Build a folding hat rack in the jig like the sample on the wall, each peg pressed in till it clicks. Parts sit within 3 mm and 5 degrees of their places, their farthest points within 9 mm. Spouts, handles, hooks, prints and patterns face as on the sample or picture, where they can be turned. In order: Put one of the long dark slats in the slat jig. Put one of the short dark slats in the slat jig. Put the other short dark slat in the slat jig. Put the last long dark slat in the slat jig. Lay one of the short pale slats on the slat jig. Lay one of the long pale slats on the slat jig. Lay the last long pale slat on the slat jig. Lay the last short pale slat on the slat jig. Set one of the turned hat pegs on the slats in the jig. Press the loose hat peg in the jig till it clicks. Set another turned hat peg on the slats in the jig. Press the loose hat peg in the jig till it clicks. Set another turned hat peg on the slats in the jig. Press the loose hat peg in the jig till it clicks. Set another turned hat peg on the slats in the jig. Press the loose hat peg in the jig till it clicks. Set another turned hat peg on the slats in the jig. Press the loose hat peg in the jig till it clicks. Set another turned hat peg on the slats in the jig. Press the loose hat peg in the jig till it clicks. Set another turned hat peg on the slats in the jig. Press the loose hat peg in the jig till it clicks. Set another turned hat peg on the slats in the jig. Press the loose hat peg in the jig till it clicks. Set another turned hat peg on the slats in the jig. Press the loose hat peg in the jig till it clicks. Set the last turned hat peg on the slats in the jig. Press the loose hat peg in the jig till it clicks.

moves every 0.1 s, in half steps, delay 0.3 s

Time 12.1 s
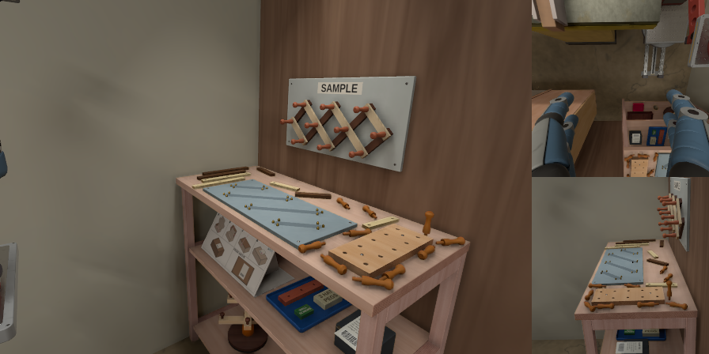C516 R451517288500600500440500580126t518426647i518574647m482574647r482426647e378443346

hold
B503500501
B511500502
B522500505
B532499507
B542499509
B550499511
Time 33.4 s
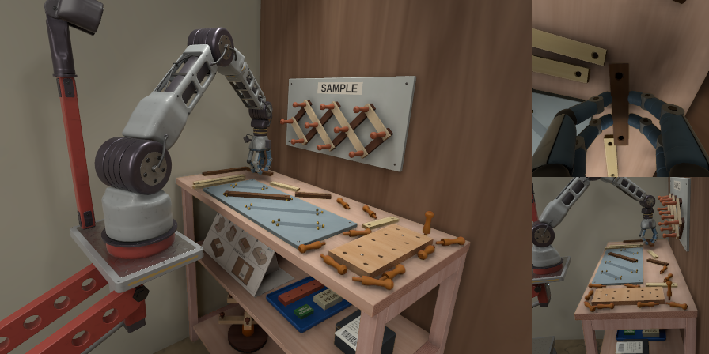C516 R493583556500600501555499583017t518483645i518517645m482517645r482483645e456469486

R475498397496460501500
R482504424496472501500
R488504451498482500500
R494504477
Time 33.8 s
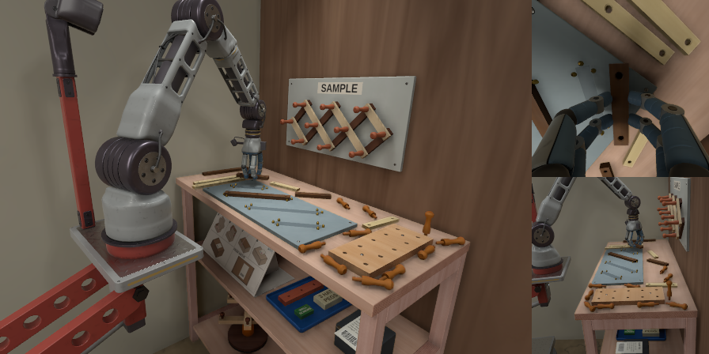C516 R487582530500600500524500597017t518483645i518517645m482517645r482483645e451456470

R499502492
hold
hold
hold
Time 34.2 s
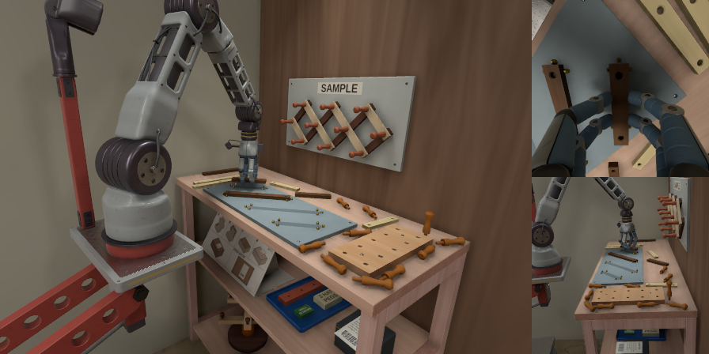C516 R485583524500600500516500599017t518483645i518517645m482517645r482483645e450454467

hold
R500500502500498500500
hold
R500500500
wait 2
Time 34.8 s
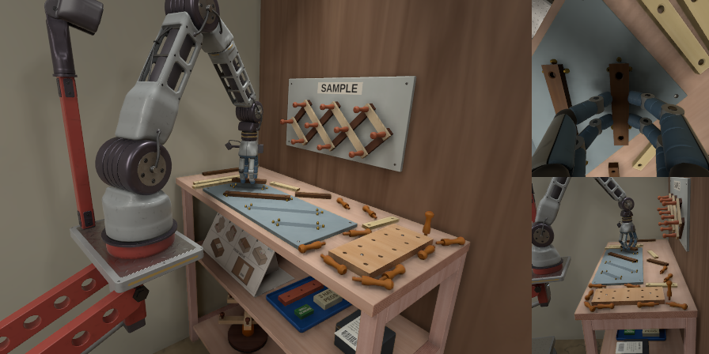C516 R485583524500600499515501599017t518483645i518517645m482517645r482483645e450454467

hold
R500506500
R500510500
R500516498
R500520498
R500518500
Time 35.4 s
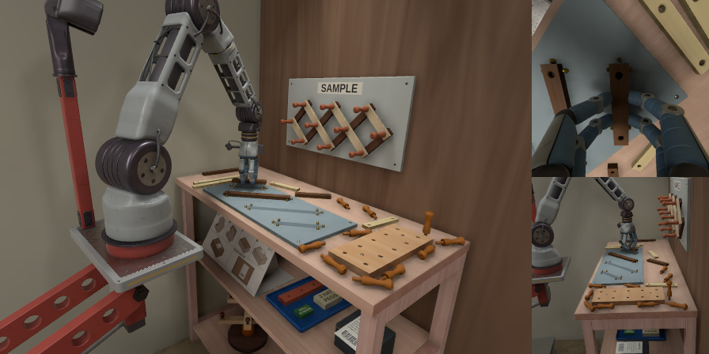C516 R485584524500600499515501599017t518483645i518517645m482517645r482483645e450455468

R500510500
R500504500
hold
hold
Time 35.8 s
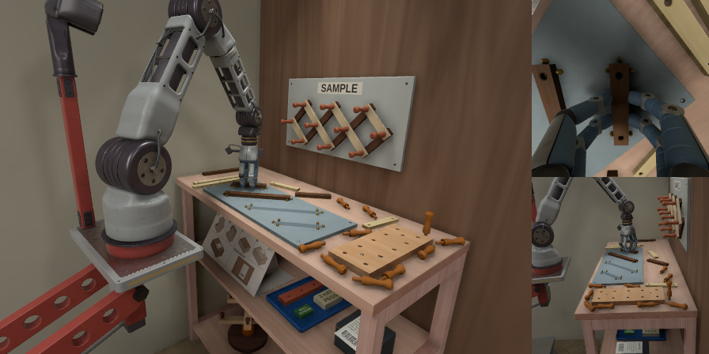C516 R485588524500600499515501599017t518483645i518517645m482517645r482483645e451456470

Rt500519492i500474488m500474488r500526488
Rt500506498i500490497m500491497r500509497
Rt500499500i500500501m500500501r500500501
Ri500501500m500501500r500499500
hold
Rt500500499i500500499m500500499r500500499
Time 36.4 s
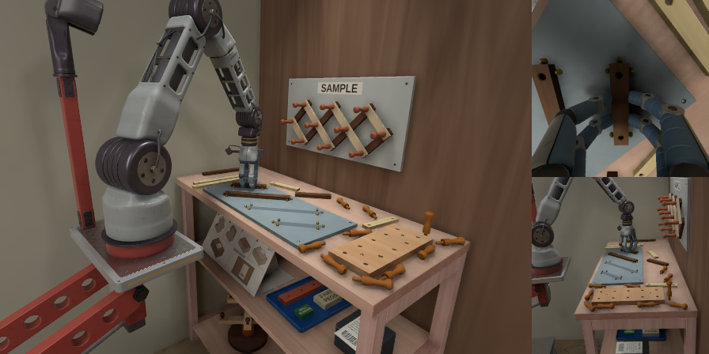C516 R485588524500600499515501599020t518482646i518518646m482518646r482482646e451456470

Rt500497499i500502499m500502499r500498499
Ri500503499m500503499r500497499
Rr500497500
Rt500498501i500503501m500502501
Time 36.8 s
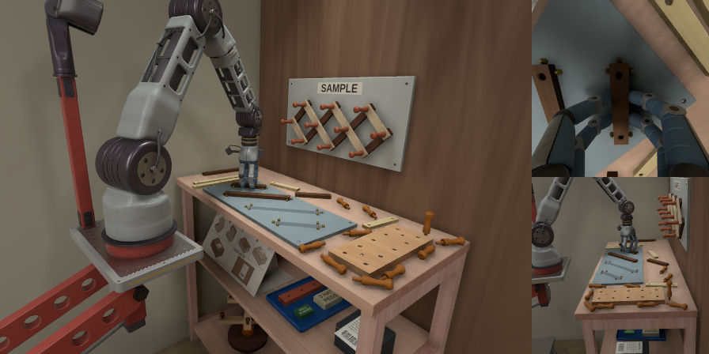C516 R485588524500600499515501599023t518480645i518520645m482520645r482480645e451456470

Rt500498501m500502501r500498501
Rt500498501i500502501m500502501r500498501
Ri500502501m500502501r500498501
Rt500499501r500498501
Rt500499501
R500496500m500501500
R500492500
R504486499
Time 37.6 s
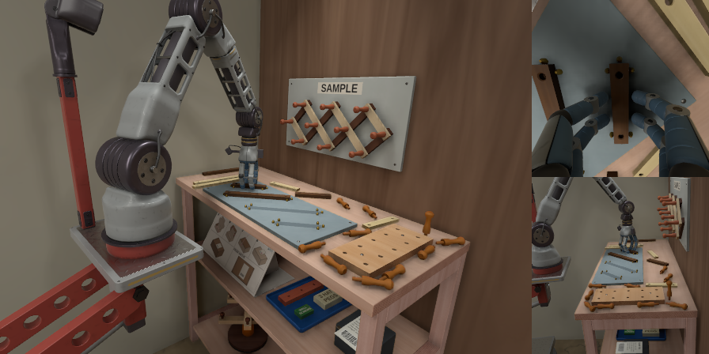C516 R485588524500600499515501599033t518475647i518525647m482524647r482475647e451456470

R514480496500500498500
R535478492498500490500
R561478486497500482500
R590484480496500474500
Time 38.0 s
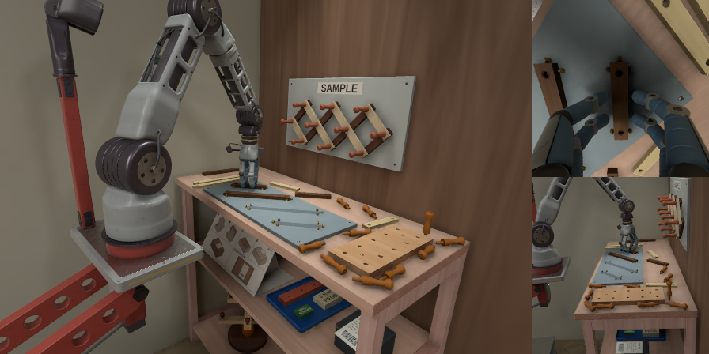C516 R486586523500600499515501599033t518475647i518525647m482525646r482475647e451455469

R611490474497500468500
R621494473497500466500
R625492472494500464500
R627494472494498462500
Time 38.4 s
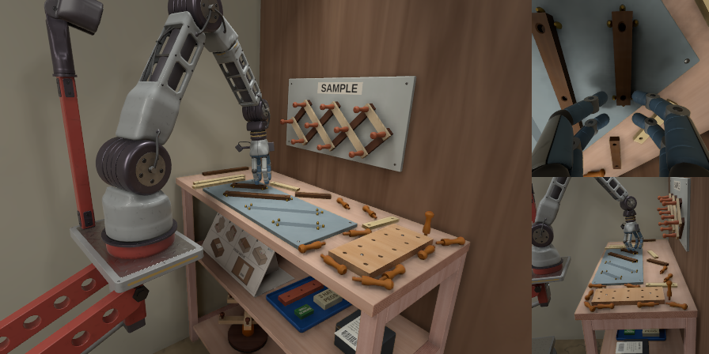C516 R505581519518598497515500599033t518475647i518525647m482525646r482475647e454454466

R623496472496498462500
R607502475497500468500
R588508480496500474500
R559510487497498482500
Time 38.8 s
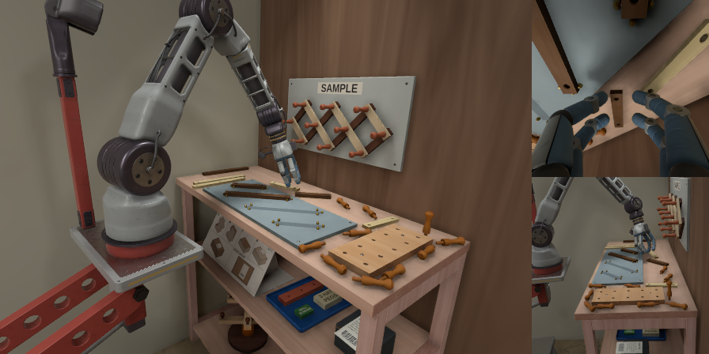C516 R532580512543590493515500599033t518475647i518525647m482525646r482475647e461457466

R532510495498498488500
R514508498
hold
hold
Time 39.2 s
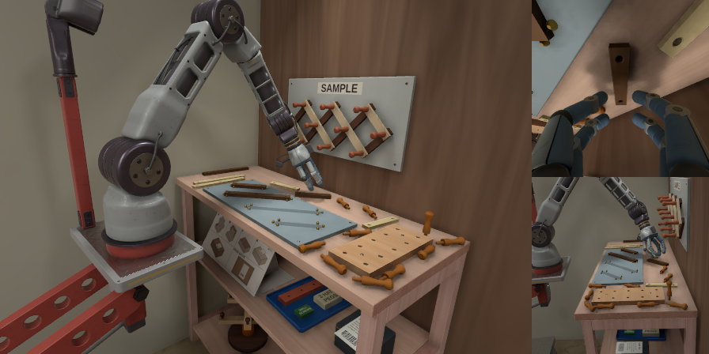C516 R546581508554584492514501599033t518475647i518525647m482525646r482475647e466461467

hold
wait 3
R500506500m500499500
R500512500
R500520502
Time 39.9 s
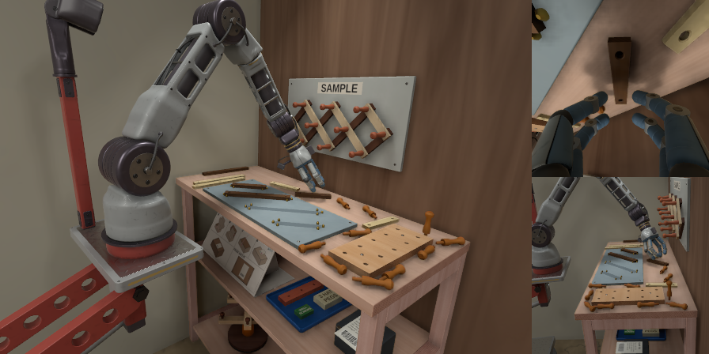C516 R547582508555583492514501599033t518475647i518525647m482525646r482475647e467461468

R500522502
R500522500
R500520498
R500516500
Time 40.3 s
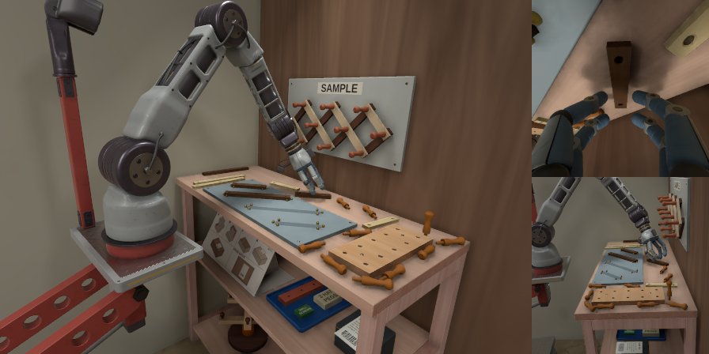C516 R547586509555583492514501599033t518475647i518525647m482524646r482475647e469463469

R500508500
R500506500
hold
R500504500500500500500
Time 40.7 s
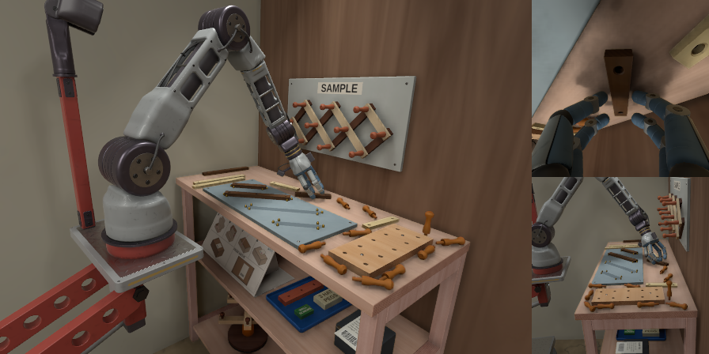C516 R547588508555583492514501599033t518475647i518524646m482524646r482475647e470464471

hold
Rt500502500i500499501m500499500r500502500
R500506500t500505500i500496501m500495500r500505500
hold
Rt500506500i500495500m500495500r500505500
Rt500505500i500495500m500496500r500505500
Ri500495500
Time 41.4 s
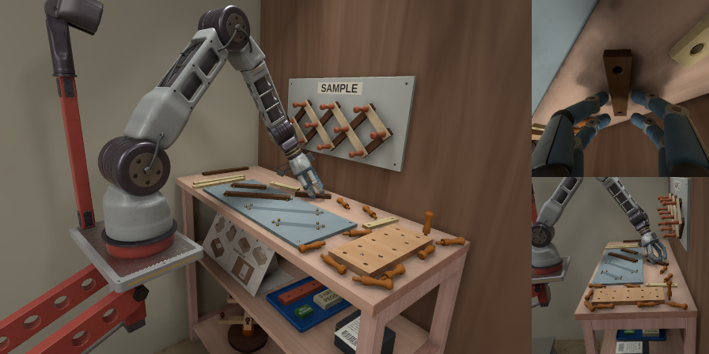C516 R547588509555583492514500599028t518479647i518523647m482521646r482479647e470464471

Rt500501500i500498500m500499500r500501500
Rt500511496i500483495m500485495r500515495
Rt500516493i500476490m500478490r500522490
R499504496t500514494i500479492m500482492r500518492
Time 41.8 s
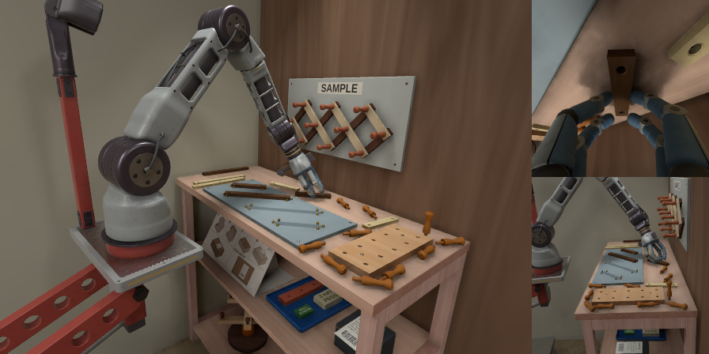C516 R547588509555583493514500599023t518483647i518522647m482517646r482483647e470464470

R499498496t500510496i500483494m500495498r500505498
R499488496500502500500t500507498i500487497m500499501r500501501
R499478494502506502500t500504499i500492498m500503502r500497502
R494474487509516507500t500503499i500494499m500505502r500495502
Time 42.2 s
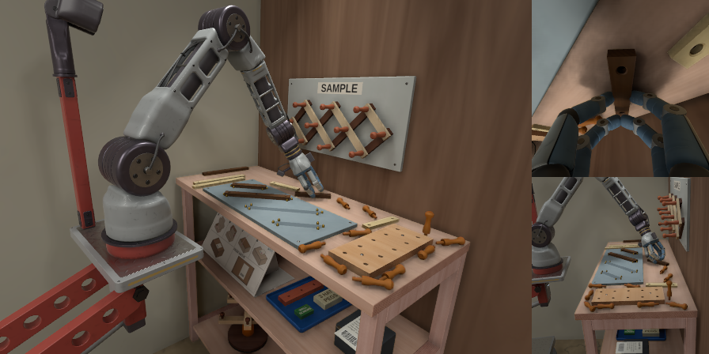C516 R547588508555583492514500599018t518485646i518520646m482506642r482494642e470464470

R488474478518528509500
R484476464527542514500i500495499m500504501r500496501
R479480455531554519500t500503499i500496499m500503501r500497501
R478480449532562521500m500503501r500497501
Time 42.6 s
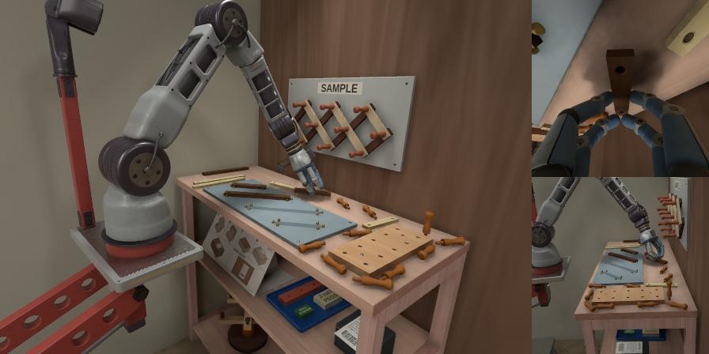C516 R545583505551586492526494596020t518484647i518520647m482510645r482490645e467461466

R476482449530566524500t500502499i500496499
R477484447528568524500i500497499
R477484447524568525500r500499500
R479484447520570523500m500501500r500499500
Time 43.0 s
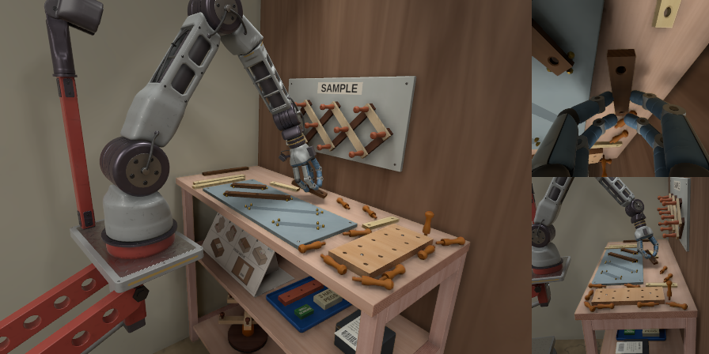C516 R541580496537593494561481576021t518484647i518520647m482513645r482487646e466456459

R482488448516572522500t500503499i500496499m500499500r500501500
R485490446511574520500t500504499i500494498m500498499r500502499
R487492443507574521500t500505499i500493498m500497499r500503499
R487494445503574522500
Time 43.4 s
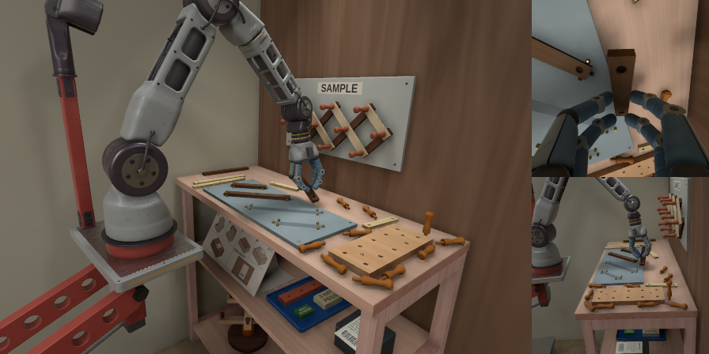C516 R534576484516599497596485524021t518484647i518521647m482514646r482486646e464452448

R489494445501574520500t500504499i500494499m500499500r500501500
R489496445499574520500t500503499i500495499m500501501r500499501
R487496445495574521500i500496499m500502501r500498501
R485502446494572525500t500502499m500502501
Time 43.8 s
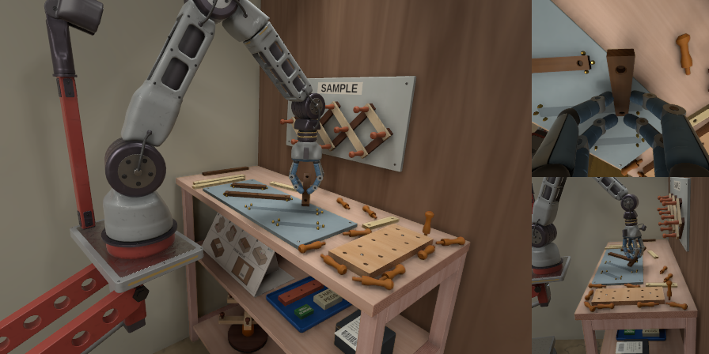C516 R531575472499600497595500468020t518484647i518520647m482511645r482489645e466452443

R483506446492570528500r500498500
R484508448491568530500i500496499m500502500
R484510450487566530500i500497499
R484512450483566533500
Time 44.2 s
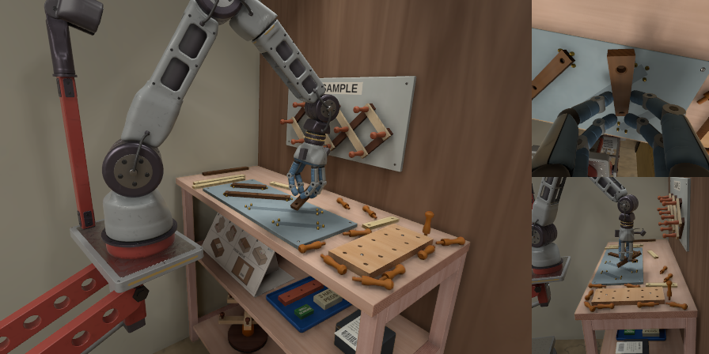C516 R527575460479598499563513423021t518484647i518521647m482513646r482487646e471453438

R484512450481564533500
R487514454478556530500
R487516459480548527500i500496499m500499500
R491514471483534521500i500495499r500501500
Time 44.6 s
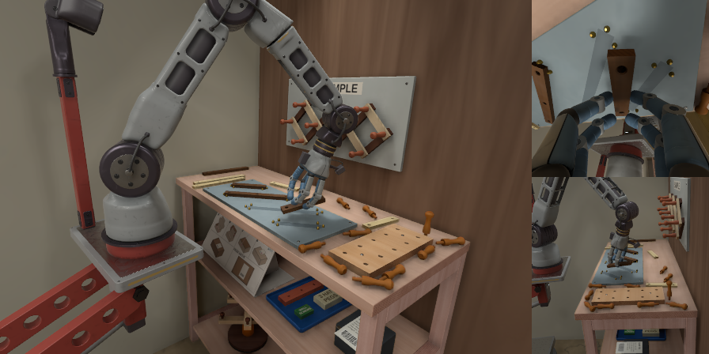C516 R522577449457590505514512402021t518484647i518521647m482515646r482486646e480458433

R493512481488522514500t500503499
R496508490
R499504496498502502500i500496499
Rt500502499m500501500r500499500
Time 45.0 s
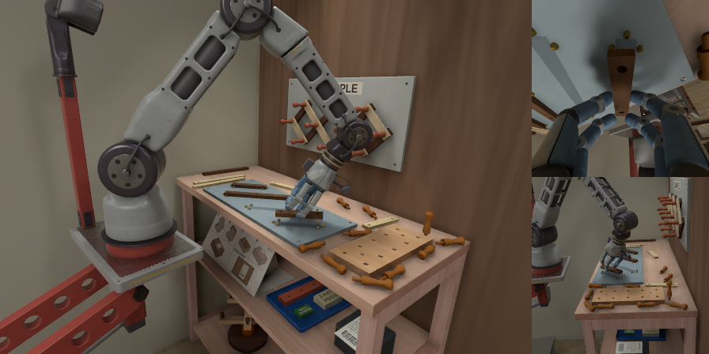C516 R520580443445583508486500401021t518484647i518520647m482514646r482486646e487462430

Ri500497499
hold
Ri500496499
Rt500505499i500493498m500497499r500503499
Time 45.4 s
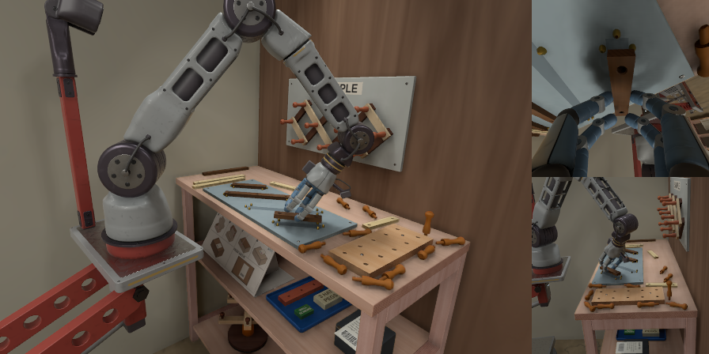C516 R519580442444582508485499401021t518483647i518520647m482514646r482486646e488463430

hold
hold
hold
R500506502t500503498i500494498r500500501
R503512504498498498500t500503499i500495499m500501501r500499501
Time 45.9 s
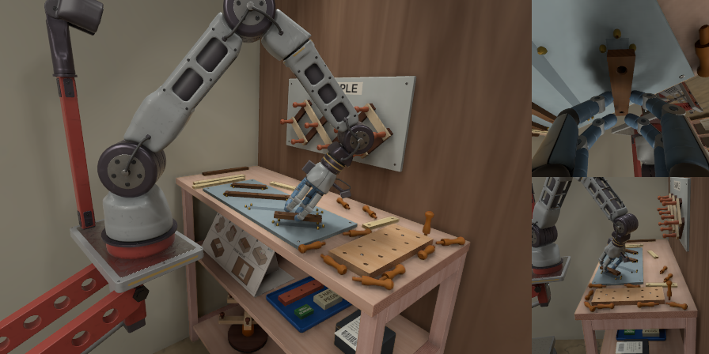C516 R519580442444582508485499401020t518484647i518520647m482512645r482488645e488463430

R503518506t500502499i500496499m500502501r500498501
R503520504498498498500
R500518500498500500500i500497499r500498500
R500512500m500501500
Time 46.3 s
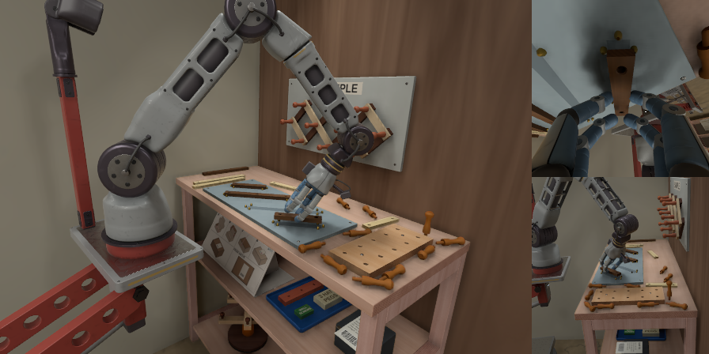C516 R520582443444583507486499401021t518484647i518520647m482513645r482488646e489464431

hold
Rm500501500
hold
Ri500496499
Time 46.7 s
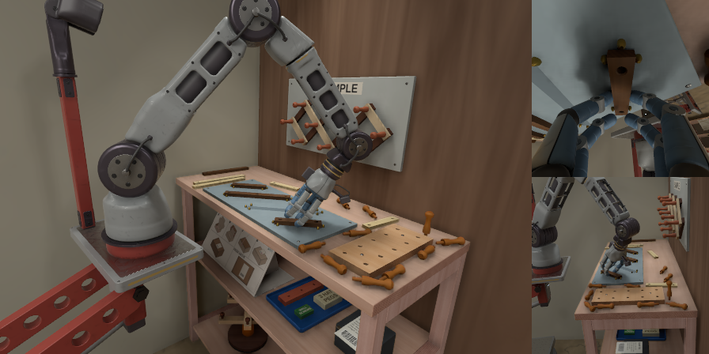C516 R520585443444583506486498401021t518483647i518520647m482514646r482486646e490465431

Rm500499500r500501500
Rt500501500i500499500r500501500
Rt500499500i500501500m500501500r500499500
hold
Rt500499500i500501500m500502500r500498500
Rt500498500i500501500m500502500r500498500
Rt500496500i500503500m500504500r500496500
Rt500492500i500506500m500507501r500492501
Rt500492500m500507501
Rt500493499i500502499r500494500
Ri500499499m500503500r500497500
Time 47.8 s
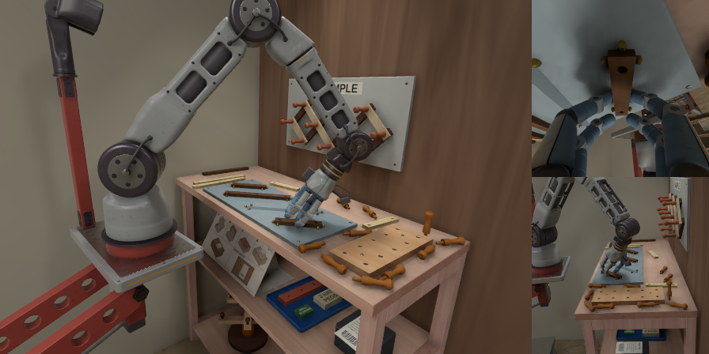C516 R520585443444583506486498401027t518480647i518523647m482517646r482483646e491465431

Rt501500500i500498500m500502500
Rt500503501i500498500
hold
hold
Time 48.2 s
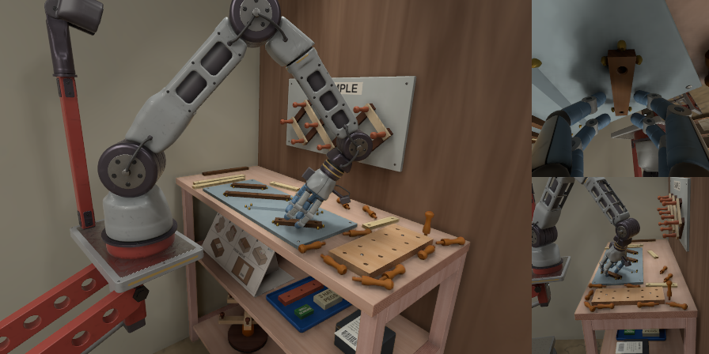C516 R520585443444583506486498401038t518472646i518526647m482524647r482476646e491465431

Rt500502500
hold
R500498500
R498492500
R498486502
R495480509500498498500t500499500
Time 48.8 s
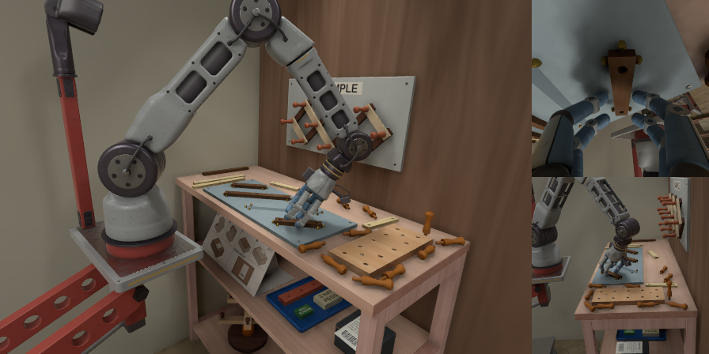C516 R520585443444583506486498401033t518476647i518525647m482524647r482476646e490465431

R488480528504496497500
R477482548505494495500
R465488574507492493500
R455492596511490490500
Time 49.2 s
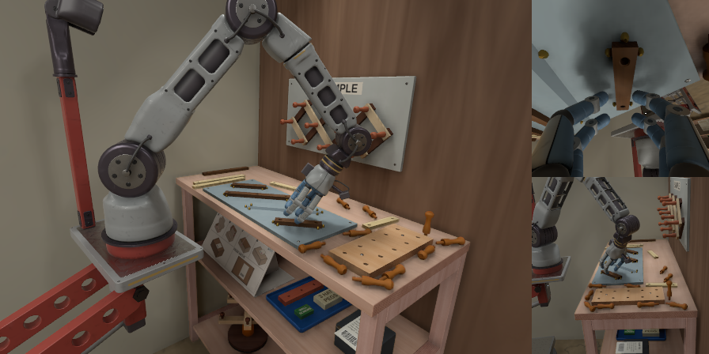C516 R519582444445584506487498401033t518476647i518525647m482524647r482476646e488463431

R448496607513488490500
R447496610513488490500
R447498614512486488500
R447498614510486488500
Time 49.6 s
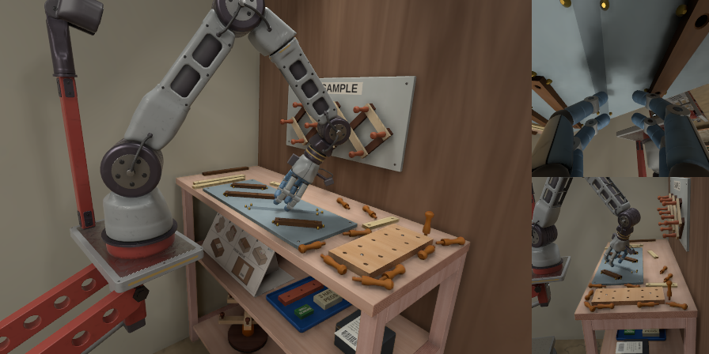C516 R510580465451587508495506400033t518475647i518525647m482524647r482476646e479458440

R447498614510488488500
R447498612512488488500
R447498612512486488500
R447498614510486488500
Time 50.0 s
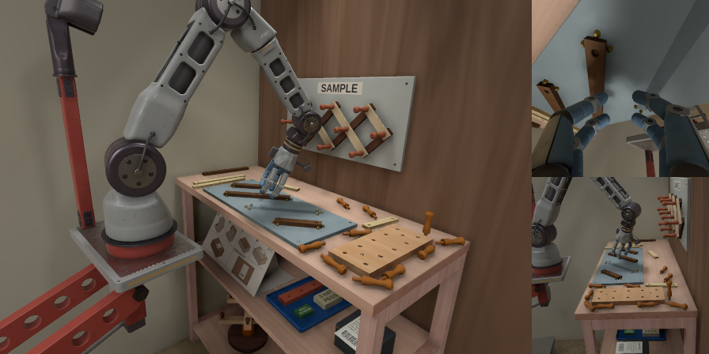C516 R501579487457590509505512401033t518475647i518525647m482524647r482476646e472456448

R447498614510486488500
R447498614510486488500
R449500613510486488500
R447500612510486488500
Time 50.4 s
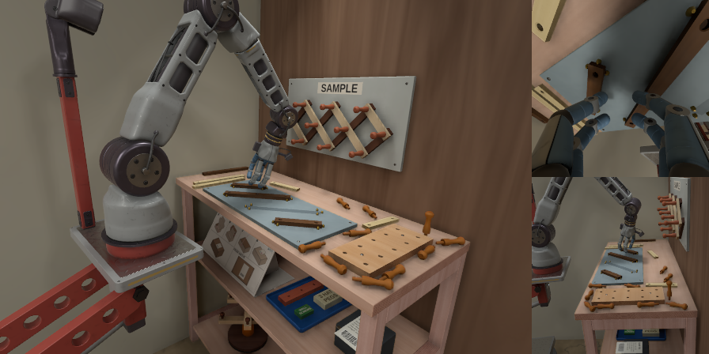C516 R490579512465593511517518403033t518475647i518525647m482524647r482476646e463455458

R447498612510486488500
R447498614510486488500
R449500611508486489500
R447498612508486487500
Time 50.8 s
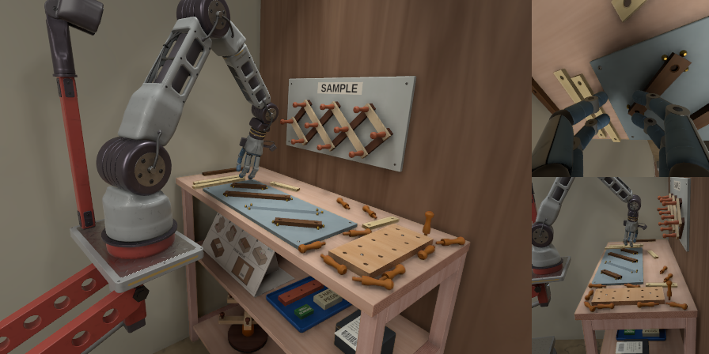C516 R478579540473595514531523408033t518475647i518525647m482524647r482476646e455458471

R447498614508486487500
R447500612508486487500
R452504603508486489500
R456506592506488489500
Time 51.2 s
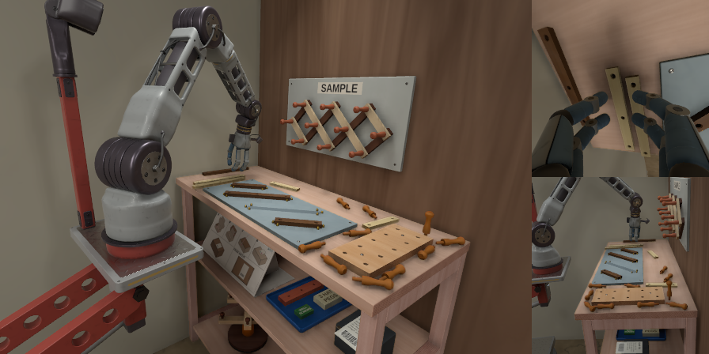C516 R468579562480597516542524412033t518475647i518525647m482524647r482476646e450462481

R469514570505492491500
R477522546503494495500
R490522524
R497520509
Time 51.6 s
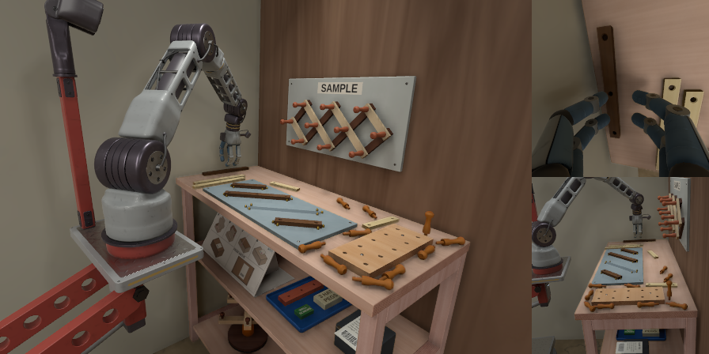C516 R458580585487597519553522418033t518475647i518525647m482524647r482476646e443472495

R500512502502500500500r500499500
hold
hold
hold
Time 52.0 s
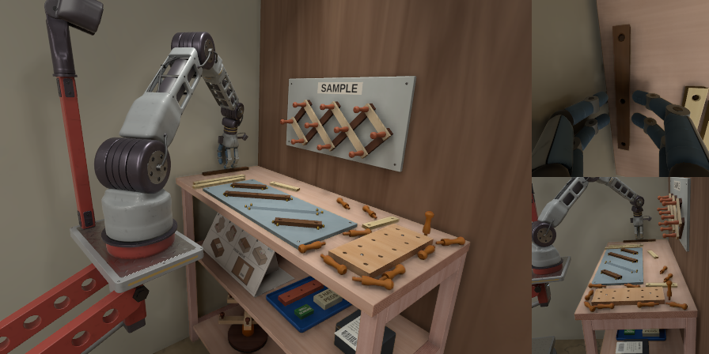C516 R457584588487597519554523419033t518475647i518525647m482524647r482476646e443475498

hold
Rt501500499
Rr500498500
hold
Rt500499500
hold
Rt499500501i500498500m500498500r500501501
R498506498t499499501i500499500m500499500r500501500
R498514498t500513496i500479493m500479493r500520493
R500522498498500500500t500527488i500462481m500462481r500538481
R500522498t500532484i500458475m500458475r500542475
